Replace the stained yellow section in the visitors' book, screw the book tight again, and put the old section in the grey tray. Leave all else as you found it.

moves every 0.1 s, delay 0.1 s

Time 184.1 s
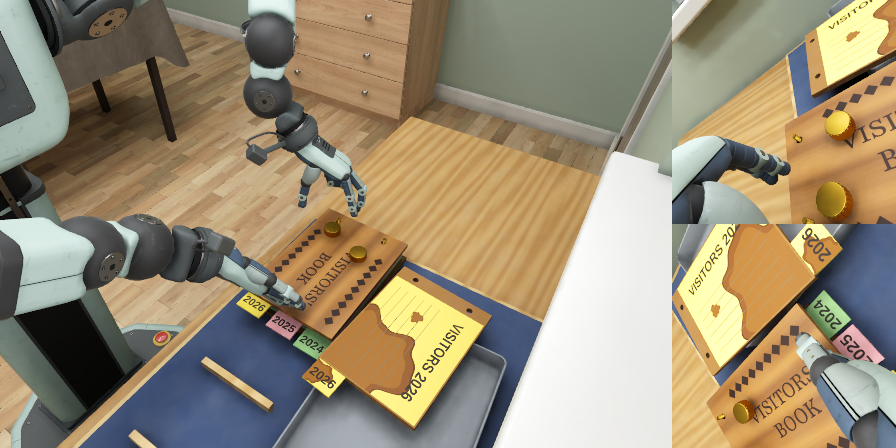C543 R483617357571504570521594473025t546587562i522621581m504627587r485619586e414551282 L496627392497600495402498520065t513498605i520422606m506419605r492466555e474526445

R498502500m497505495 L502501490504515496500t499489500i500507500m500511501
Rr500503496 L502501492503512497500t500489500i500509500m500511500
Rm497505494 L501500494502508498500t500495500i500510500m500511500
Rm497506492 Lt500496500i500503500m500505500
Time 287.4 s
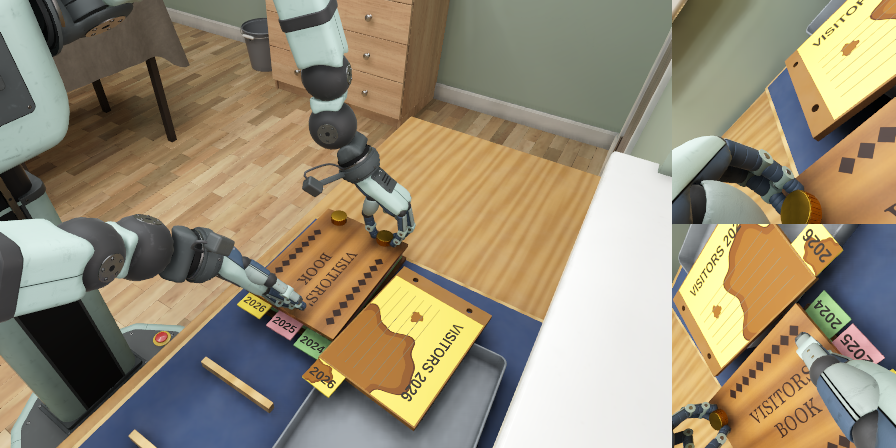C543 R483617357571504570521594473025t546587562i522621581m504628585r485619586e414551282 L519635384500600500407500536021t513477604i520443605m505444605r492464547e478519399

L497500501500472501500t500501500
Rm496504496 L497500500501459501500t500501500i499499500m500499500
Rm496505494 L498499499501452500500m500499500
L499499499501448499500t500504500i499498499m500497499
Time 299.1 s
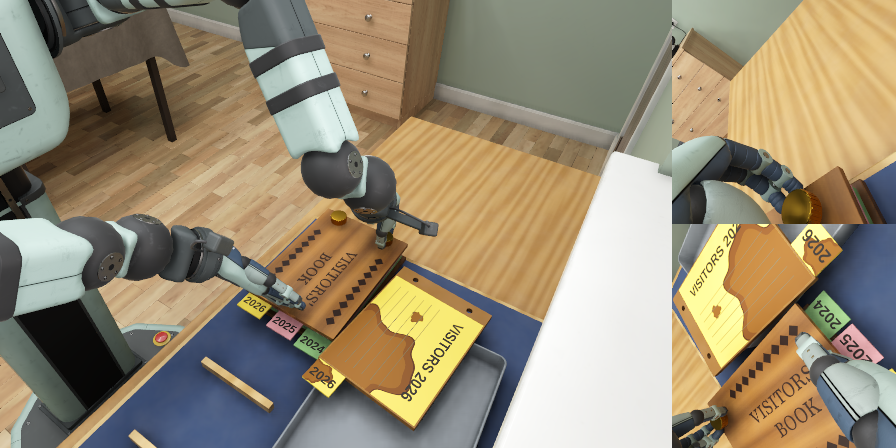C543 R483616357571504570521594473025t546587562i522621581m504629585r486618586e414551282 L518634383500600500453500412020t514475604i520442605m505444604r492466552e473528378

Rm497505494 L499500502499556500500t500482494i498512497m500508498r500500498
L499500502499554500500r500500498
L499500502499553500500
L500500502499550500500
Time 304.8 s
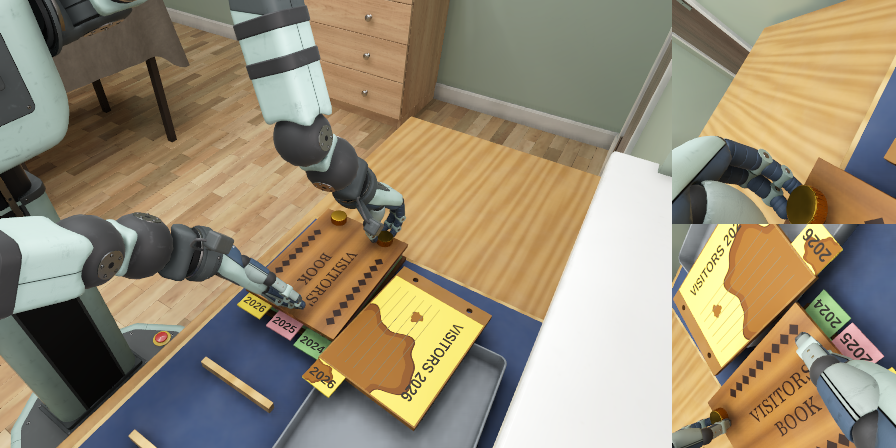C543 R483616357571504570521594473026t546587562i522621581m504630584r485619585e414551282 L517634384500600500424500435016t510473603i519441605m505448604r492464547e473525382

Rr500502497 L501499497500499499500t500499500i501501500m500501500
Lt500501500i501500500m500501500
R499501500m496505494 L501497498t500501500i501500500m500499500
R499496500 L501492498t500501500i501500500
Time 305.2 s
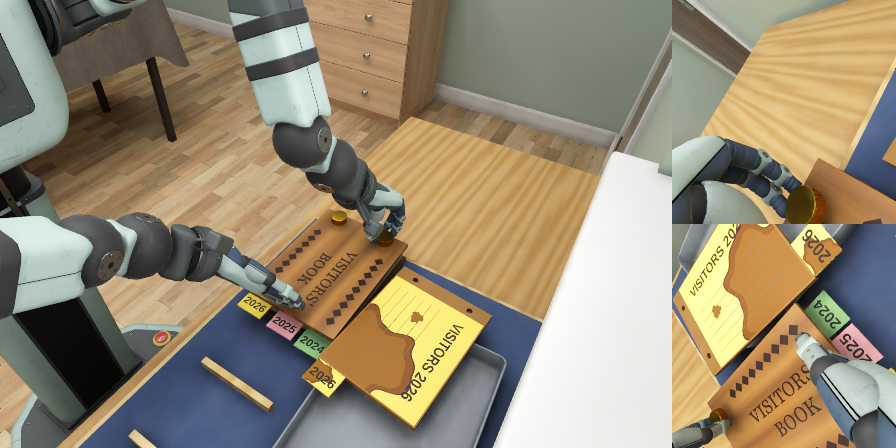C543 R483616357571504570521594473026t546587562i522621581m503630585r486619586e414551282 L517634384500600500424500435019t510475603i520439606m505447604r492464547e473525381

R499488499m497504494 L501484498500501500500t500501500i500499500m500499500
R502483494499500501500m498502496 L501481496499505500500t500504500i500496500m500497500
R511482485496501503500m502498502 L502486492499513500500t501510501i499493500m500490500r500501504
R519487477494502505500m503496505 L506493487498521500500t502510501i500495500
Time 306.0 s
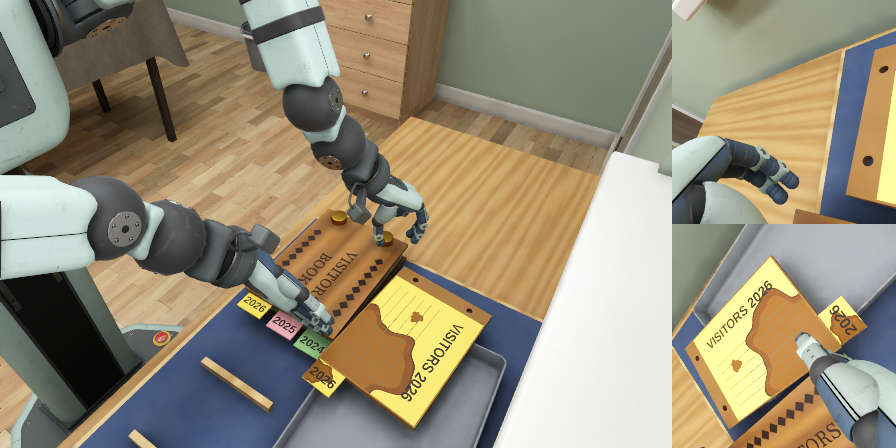C543 R498610340573523565508591459026t546587562i522621581m503630585r486619585e415538284 L524628374497600496402497481039t512486604i520434606m505435605r492466554e473517388

R527499468492503506500 L511499483497529500500r500500501
R523499473493502505500 L511499485497524500500
R516499480495502504500 L508499489498518500500
R509499488497501502500 L505499493499511500500
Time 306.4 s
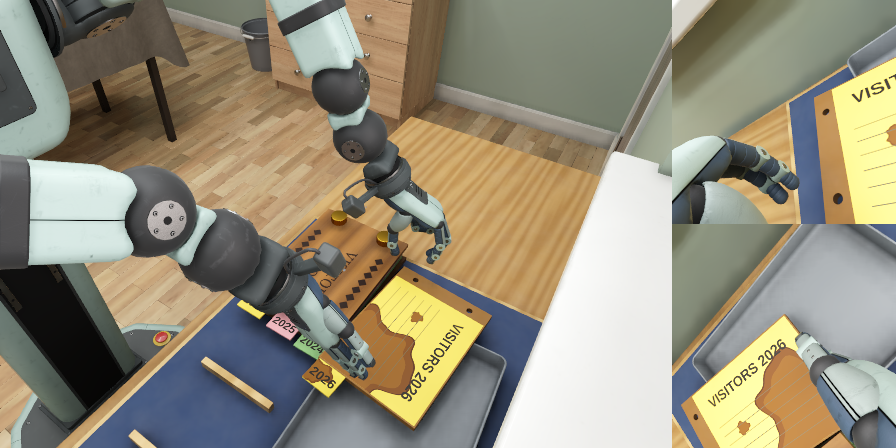C543 R509611327572535559499586450026t546587562i522621581m503629586r486619585e418537290 L529628367495600493402496519039t512487604i520434606m506435605r492466555e475518394

R503499494
hold
L498499500500500500500
hold
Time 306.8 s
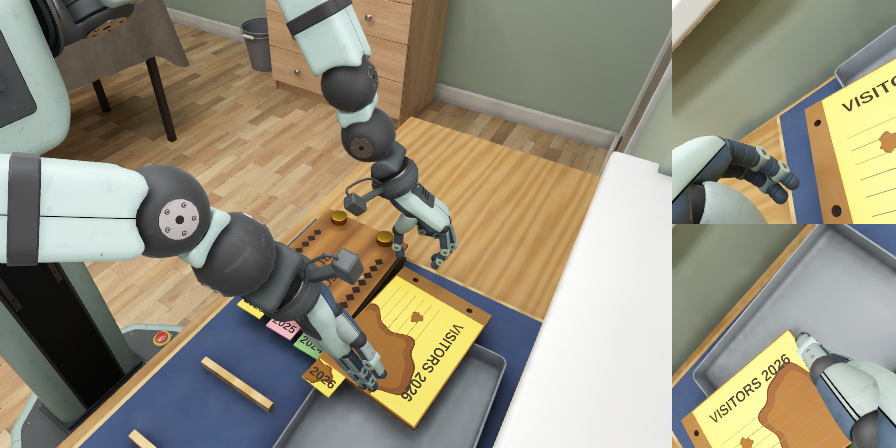C543 R509610326572536559499586449026t546587562i522621581m503629586r486619585e418537290 L529628367495600493402496521039t512487604i520434606m506435605r492466555e476519395

hold
hold
R498499500
Rr500499500 Lt511495501i500492500m500497500r500500501
Rr500502497 Lt533479496i501476496m500481502r500502511
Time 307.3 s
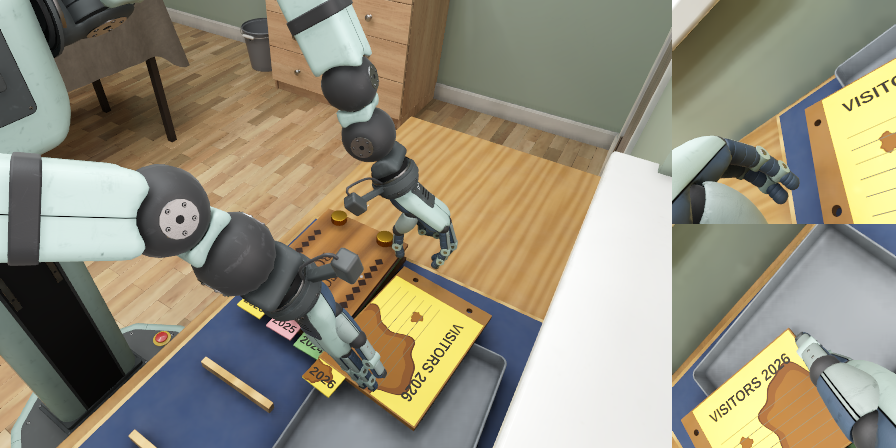C543 R509611327572536559499586449026t546587562i522621581m503629586r486619585e418537290 L529628367495600493402496521040t513487604i520434606m506435605r492466555e476519395

Lt543461483i502460487m499463498r497483538
Lt533447468i502457478m498450486r494440541
Lt504445462i501471481m498462484r494415514
Lt489462472m499476484
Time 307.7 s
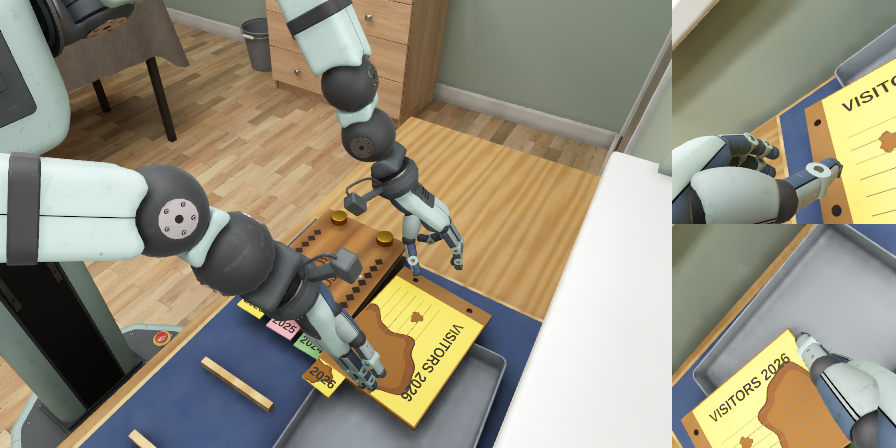C543 R509610327572536559499586449026t546587562i522621581m503629586r486619586e418537290 L529628367495600493402496521040t562441582i522388590m504388600r487430602e476519395

Lt488483489m500491492
Lt493497500i500501501m500501501r500494494
Lt496506508i501508508m500539517r501516510
Lt491512513i502519515m500580503r504563510
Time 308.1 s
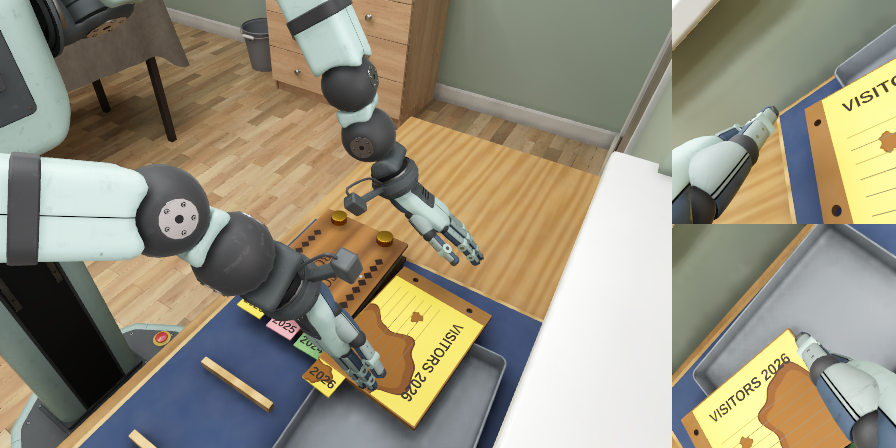C543 R509610327572536559499586449026t546587562i522621581m503629586r486619585e418537290 L529628367495600493402496521023t549415565i522382584m504378592r486384587e476519395

Lt484516513i502522515m501582463r506582478
Lt482513508m501548449r505560450
Lt488507503i500509505r502523458
Lt494502499
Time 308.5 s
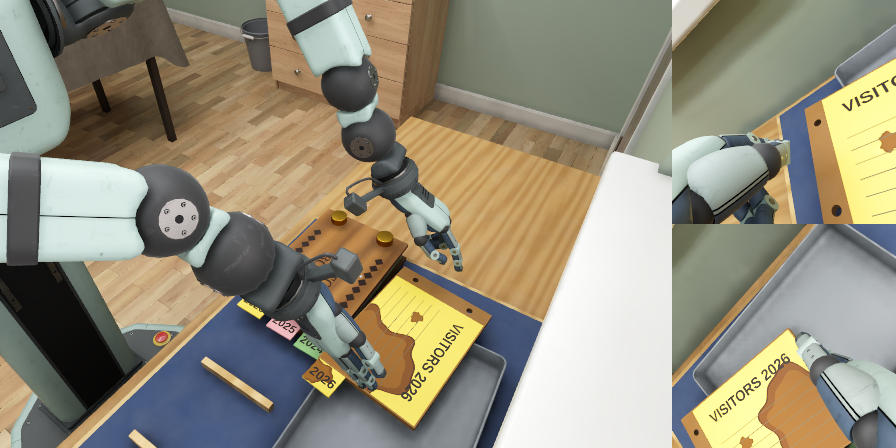C543 R509610327572536559499586449026t546587562i522621581m503629586r486619585e418537290 L529628367495600493402496521000t531431579i524405601m505466561r492469561e476519395

Lt499502501m500500496r500500495
L498500500t500502501i500501500r500499496
R498505499 L498505500t500502501
R499511498 L498511499500499500500t500501500
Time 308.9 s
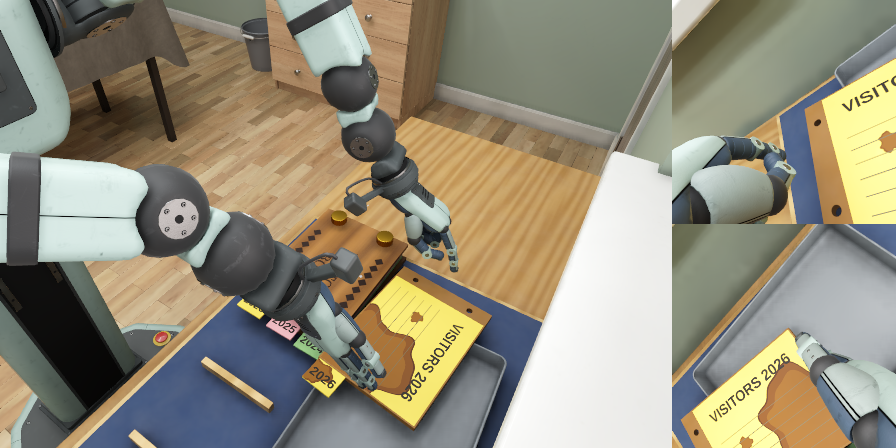C543 R509611327572536559499586449026t546587562i522621581m503629586r486619585e418538290 L529628367495600493402496521000t528433579i524408602m504466554r492469550e476519394

R499517497 L499516499500498500500r500500499
R499519497 L499518499500498500500
R499516498 L499516499
R498511499 L498511499
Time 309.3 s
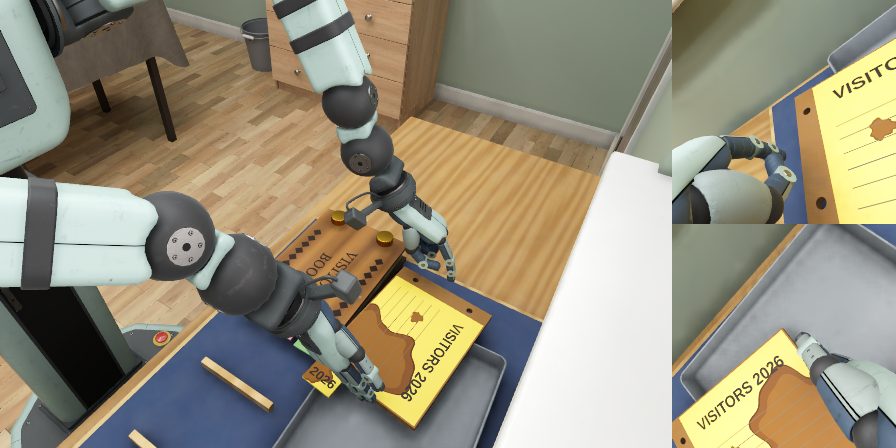C543 R509618326572536559499586449026t546587562i522621581m503629586r486619585e419543291 L529636367495600493402496519000t528434579i524408602m504466554r492468549e478525392

R499505501 L497506499t499500500
R500502502500499500500r500499500 L497501497
R502500504r499502497 L496499496
R503499506 L494499495
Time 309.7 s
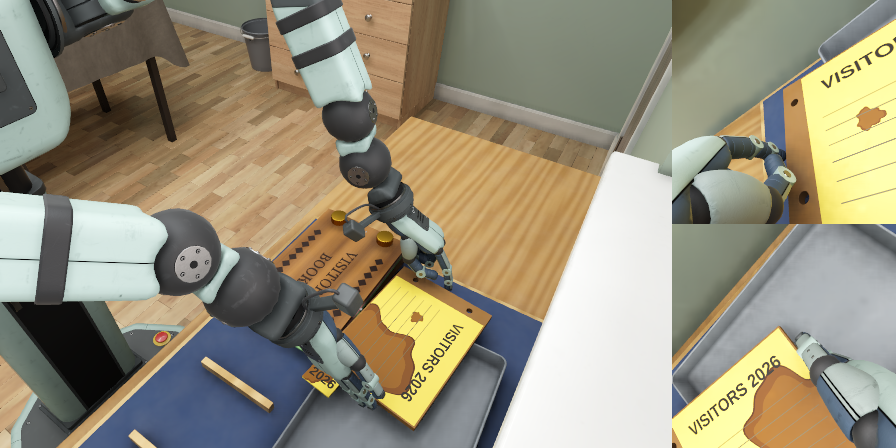C543 R510621326572536560499586449026t546587562i522621581m503629586r486618586e420544292 L529638366495600493402496519000t527434579i524408602m504466554r492468549e478527391

R504499507r499504495 L494499495
R503499506r499503496 L494499494
R502499505m500497503 Li502502501
Rm501497503r499501498 Li502504501
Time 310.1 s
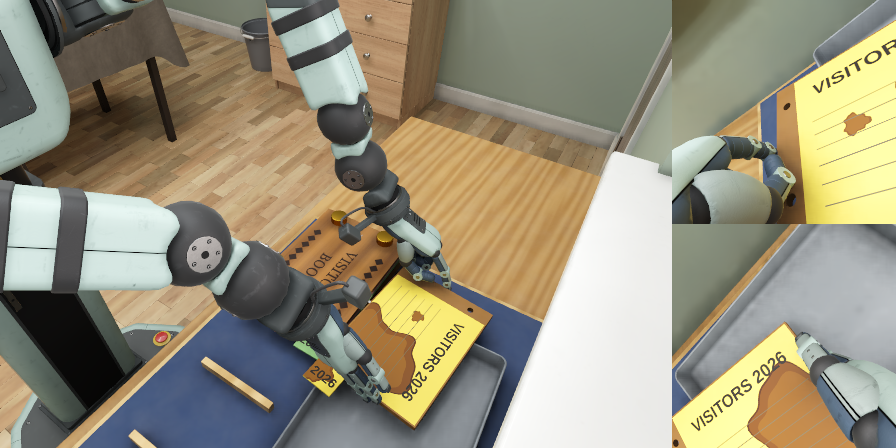C543 R511621328572537559498586448026t546587562i522621581m503630584r486622581e421545294 L527638364495600494402496518000t527434579i521404601m504466554r492468549e478526390

Rm501498502r499498502 L497500496i503505502
Rm500498501r499500499 Li503505502
R500499503m500498502r499500498
Rr499497501 Li504506502
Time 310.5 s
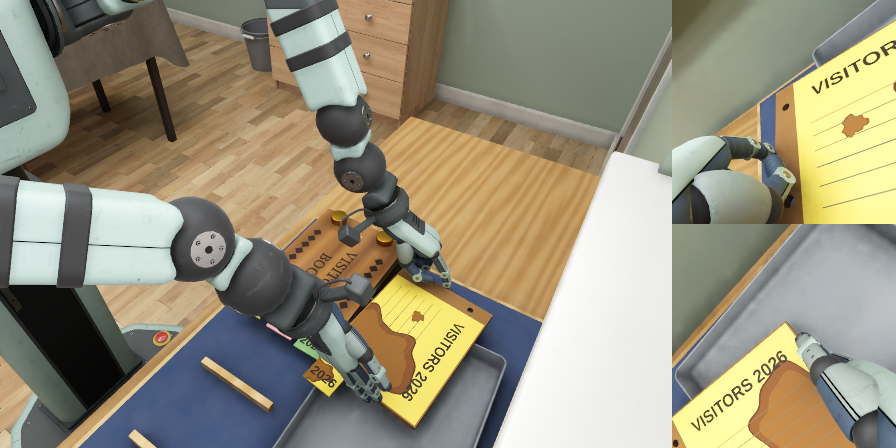C543 R512621328571538559498585448026t546587562i522621581m504630584r486622581e421544295 L527638364495600493402496517000t527434579i521405601m504466554r492468549e478527390

Rm500498502r499497501 L496499497
R500499503r499498499 Li504506502
R500499503r499497501 L496499496i505506502
R501499504m500496505r499498501 L496499495i505506502
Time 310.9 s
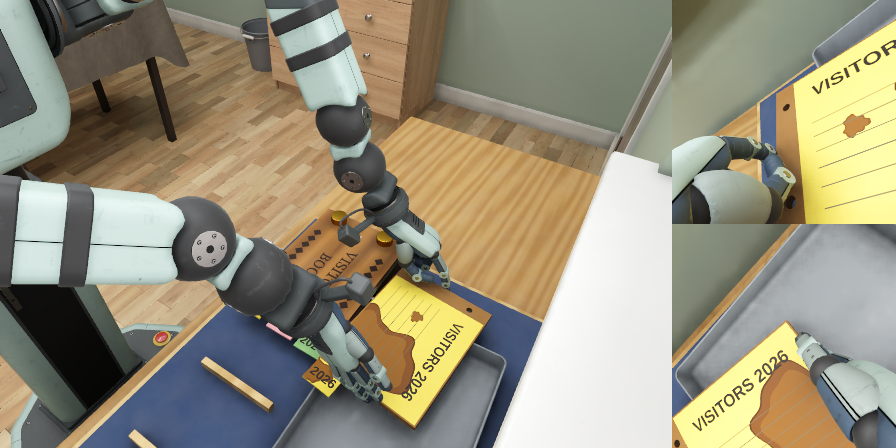C543 R512621328572538559498585448027t546587562i522621581m504631582r485623578e421545295 L527638364495600493402496517000t527434579i521407601m504466554r492468549e478527390

R501499505m500494507r499498503 L495499495i505506502
R501498505 L495499495i506506502
R501497504r499497505 L495498495
R501494504m500493509r499496506 L496495495i506507502
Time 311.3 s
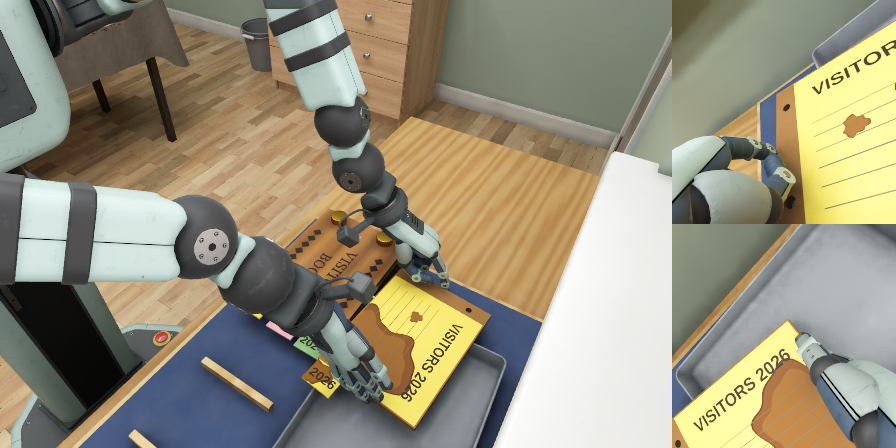C543 R512621328572538559498585448027t546587562i522621581m504632581r485624577e422545295 L527638364495600494402496517000t527434579i521406601m504466554r492468549e478526390

R500491505 L496491495i507507502
R500489504 L496489495i507507502
R500487504r499495506 L496488496
R500488504m500492509r500495507 L496490497
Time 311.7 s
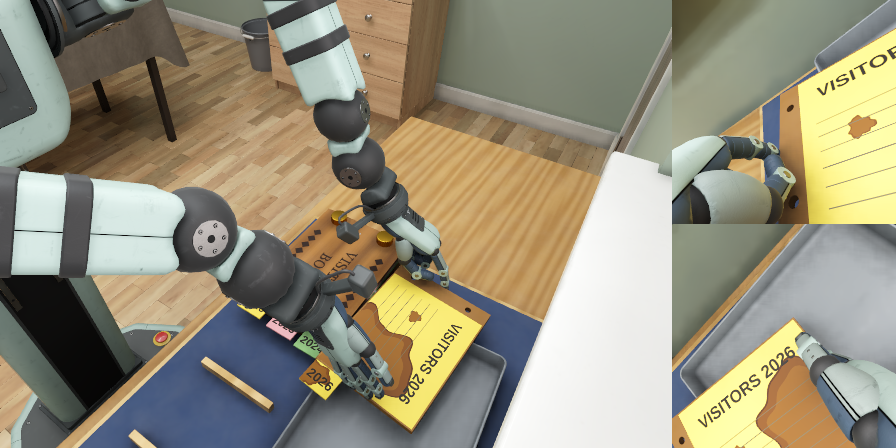C543 R512618328571538559498585448027t546587562i522621581m504632582r484625577e421542295 L527635364495600494402496517000t527434579i524408602m504466554r492468549e477523390

R501490504r500494508 L497491496
R501493504502500498500m500491510
Rm500492509
Rm500492509r500493508
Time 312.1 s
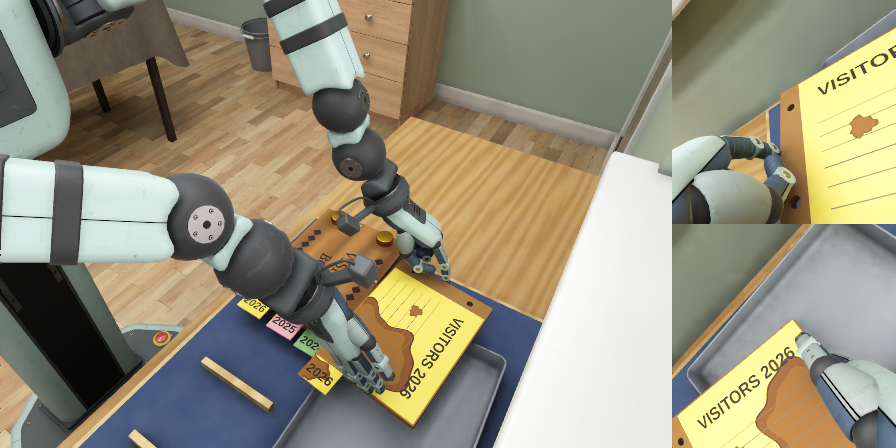C543 R512615328572538558497585447026t546587562i522621581m504631583r484624579e421541295 L527633364495600494402496517000t527434579i524408602m504466554r492468549e476522391

Rm500491509r501493508
Rr501492509 L495498495i505505501
R499497501502498497500m500491509r501492509 L493498490
R498497495501497496500m500491510r501492509 L489499483499501500500
R495497483501496496500 L484499472
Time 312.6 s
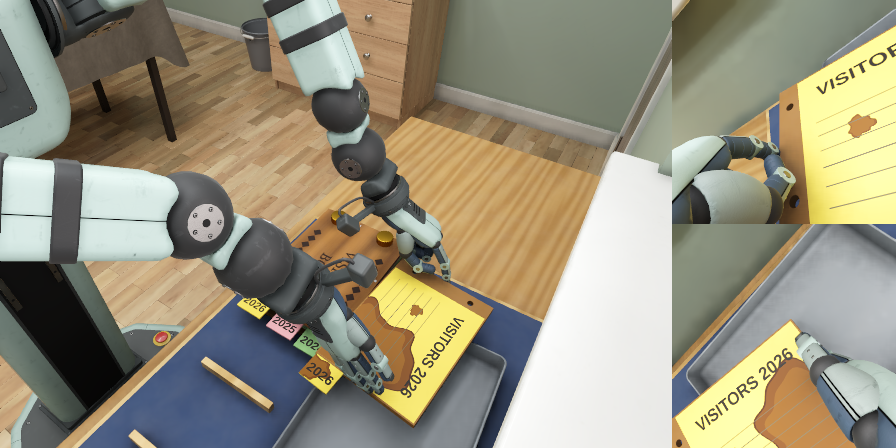C543 R511616327571539559498584446026t546587562i522621581m504630584r485623580e420540293 L526632363495600494401496516000t527434579i524407602m504466554r492468549e475522389

R491497470502495497500m500490510r501491509 L479499462499501500500i506506502
R489497461503494497500m500491509 L476499454499500500500
R488498460503493497500r501491509 L474501452499500500500i506507502
R490504468503493498500m499491509 L477507459499500500500
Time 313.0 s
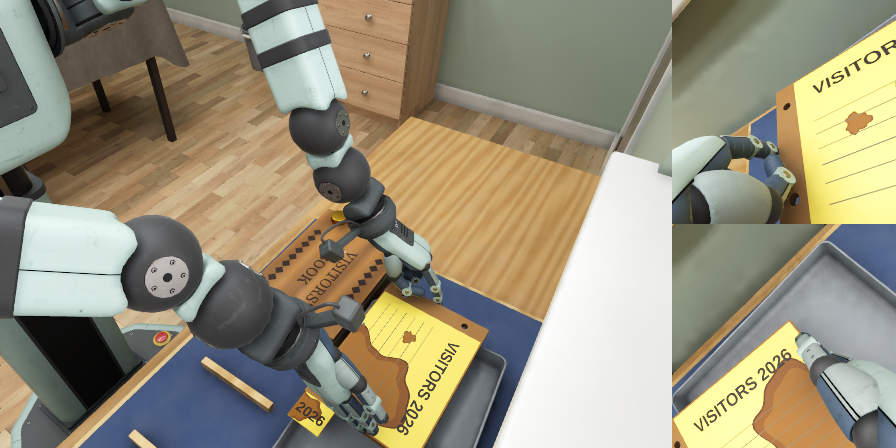C543 R507616312568539562502584446026t546587562i522621581m504629585r485622581e414539282 L520633348496600493401497513000t527434579i524406601m504466554r492468549e471523378

R493511479503495498500r501491509 L482514469i507508502
R498517492 L489519481i507508502
R501519501503498498500 L493521489i507508502
R501518507503498498500m499491509 L495520493
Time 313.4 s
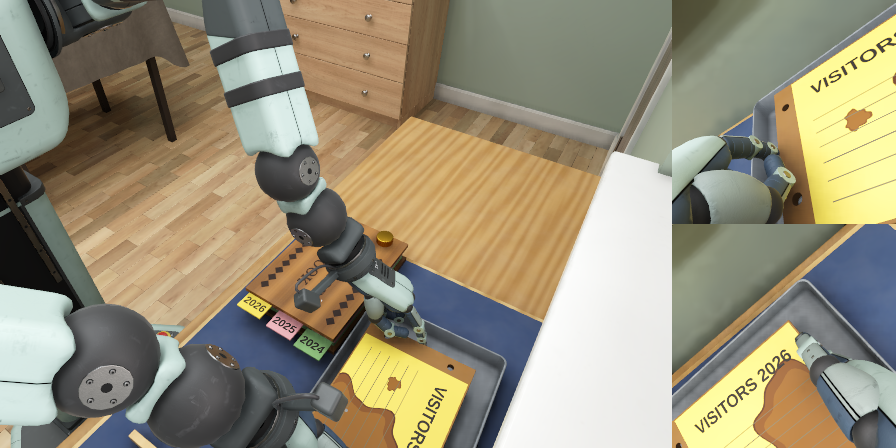C543 R504622301565539565505584446025t546587562i522621581m504629586r485622581e412544279 L515639339496600493401497511000t527434579i523407602m504466554r492468549e469531371

R502516508r501490509 L495518495
R502511508 L495512495
R501505508 L496506494
R501502509m498491508r501490510
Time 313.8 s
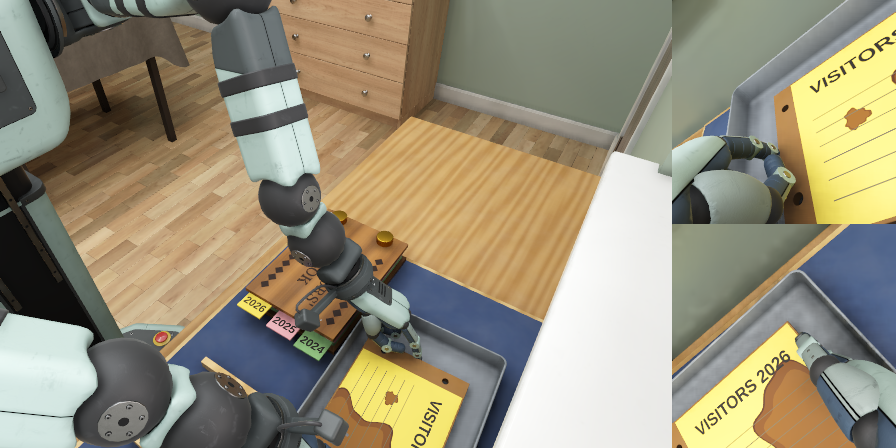C543 R504628301565539566505584445025t546587562i522621581m505628587r486622582e413548280 L515645339497600493401497511000t527434579i523408602m504466554r492468549e470535370

Rm497492507r500490510 L496502494i508508502
hold
Rr499491509
Rm496493507
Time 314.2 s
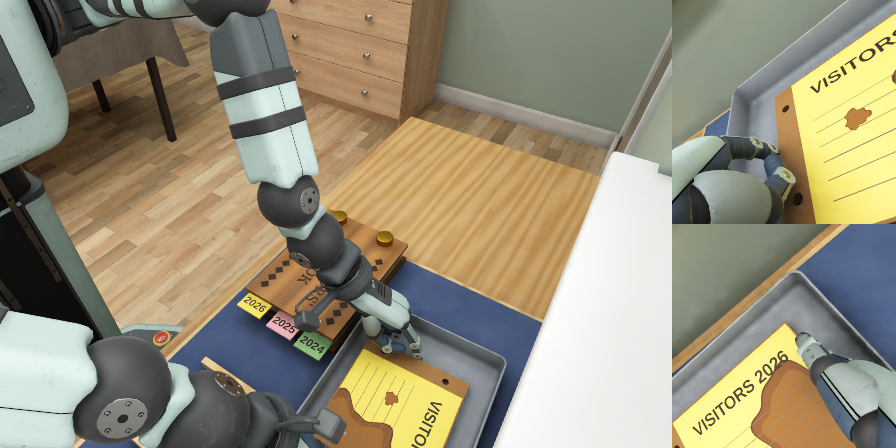C543 R504628301565540565505583445025t546587562i522621581m505627587r486621583e413548280 L515646339498600493401498511000t527434579i523408602m504466554r492468549e470536370

R501501507r499492508 L496502496
R500501505m496493506 L498502498
R498501502m495494505r498492507 L499501500i508507502
R497500500 L501501502
R496500499m496495505 L502500504500502502500
